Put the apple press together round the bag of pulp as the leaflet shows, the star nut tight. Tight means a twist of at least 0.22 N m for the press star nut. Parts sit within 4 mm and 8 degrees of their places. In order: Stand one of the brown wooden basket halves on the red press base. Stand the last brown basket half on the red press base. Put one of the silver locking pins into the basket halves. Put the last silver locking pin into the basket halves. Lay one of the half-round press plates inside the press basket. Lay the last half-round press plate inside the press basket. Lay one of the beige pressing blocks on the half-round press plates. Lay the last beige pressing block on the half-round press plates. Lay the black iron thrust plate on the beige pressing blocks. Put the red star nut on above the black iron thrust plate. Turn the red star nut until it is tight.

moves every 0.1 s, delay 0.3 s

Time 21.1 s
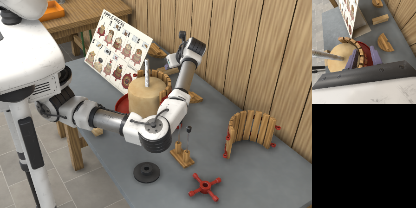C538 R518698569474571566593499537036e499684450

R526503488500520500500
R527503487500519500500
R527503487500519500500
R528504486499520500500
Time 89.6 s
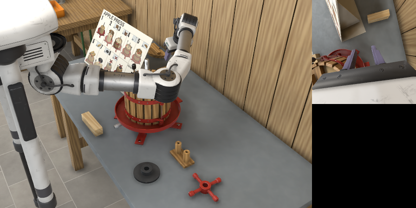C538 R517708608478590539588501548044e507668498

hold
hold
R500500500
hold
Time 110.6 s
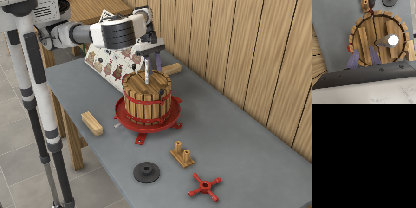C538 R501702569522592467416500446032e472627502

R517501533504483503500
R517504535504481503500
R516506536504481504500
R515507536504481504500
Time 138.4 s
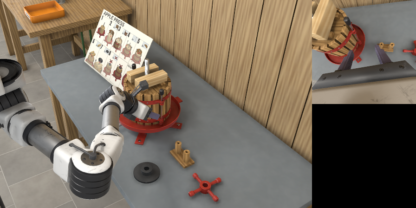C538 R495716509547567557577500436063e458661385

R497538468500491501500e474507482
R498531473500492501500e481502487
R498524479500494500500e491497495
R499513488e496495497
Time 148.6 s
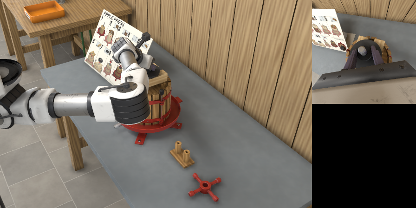C538 R492693561534569564588500453041e484642434

R500499500500500500500
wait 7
R500499500500500500517
R500500500
hold
hold
hold
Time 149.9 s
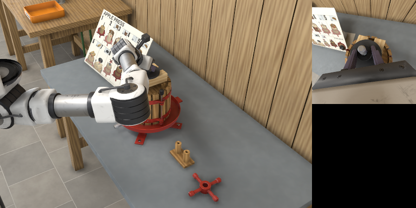C538 R492694561534568565589500454041e484642434

hold
hold
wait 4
R500501501499500501500
hold
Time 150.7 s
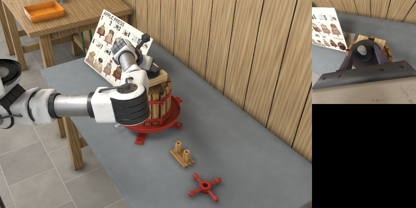C538 R492694561534568565589500454058e484642434

R500500500500500500500
hold
hold
R500498500
R500494500
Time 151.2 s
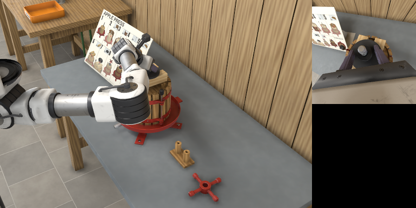C538 R492694561534569564589500454058e484642434

R500487499
R500478499500500500504
R501470499
R502466498
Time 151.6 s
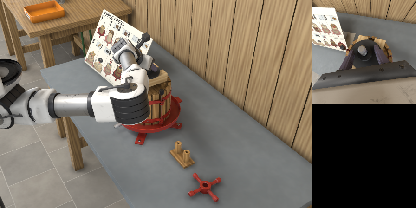C538 R492692561534569564589500454058e484641434

R504469493498499501500
R508476485497499502500
R512489474495498503500
R516501463494497503500
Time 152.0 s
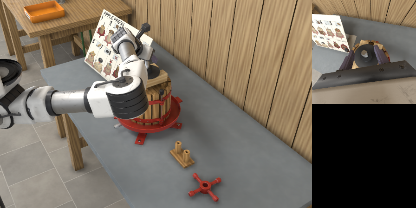C538 R492680560533569564589500454058e482633432

R519512456492496504500
R521520453491496504500
R521526454490496504500
R521530455490496504500
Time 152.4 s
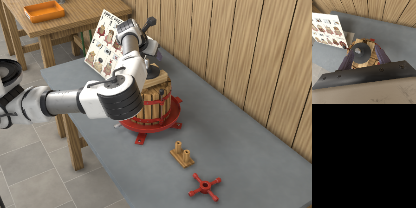C538 R498677548529575560590500457062e478632421

R522533457490497505500
R523536459490497505500
R523537461491497504500
R523537460490497503500
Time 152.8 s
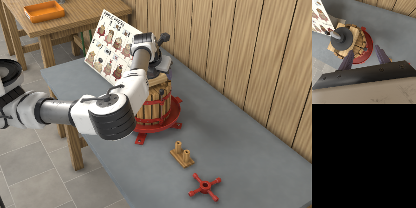C538 R507688529521584550593500462062e475638410

R522537460490498503500
R522536460490498504500
R523536460490497504500
R523536460490497503500
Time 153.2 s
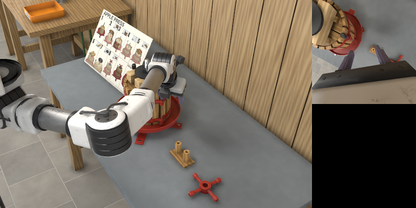C538 R517703512514591539594500466062e474644406

R523537460490497503500
R523537460490498503500
R523536460490498503500
R522536460489497502500
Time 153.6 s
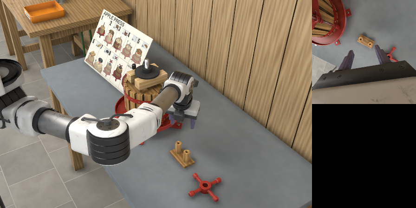C538 R526718495508596526595500470062e474649405

R522534461490497502500
R521533463490498502500
R519528468492498502500
R515523474493498501500
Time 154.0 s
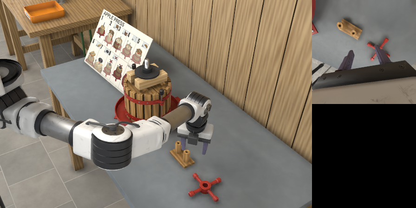C538 R536733479503599512596500473062e476654408

R509514483495499501500
R504506493
hold
hold
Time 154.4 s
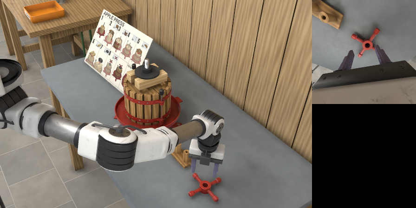C538 R544744466500600501597500476062e477659411

hold
hold
R500504500
R501509501
R501517501
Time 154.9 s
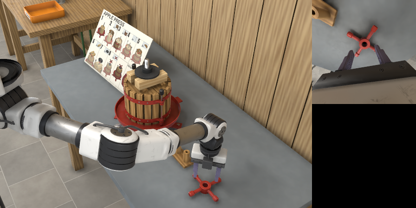C538 R544745465500600500597500476062e478659411

R501522501
R501524501
R501523501
R500519500
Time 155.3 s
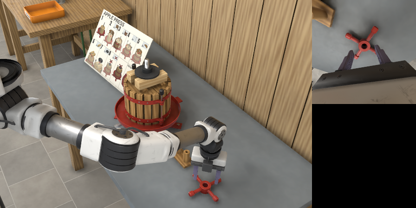C538 R545750466500600500597500476062e478661412

R500514500
R500507500
hold
R500500500
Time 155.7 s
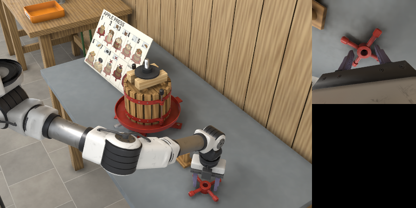C538 R545759466500600500597500476062e479667415

hold
R500500500500500500460
R500500500500500500460
R500500500500500500460
hold
R500500500500500500460
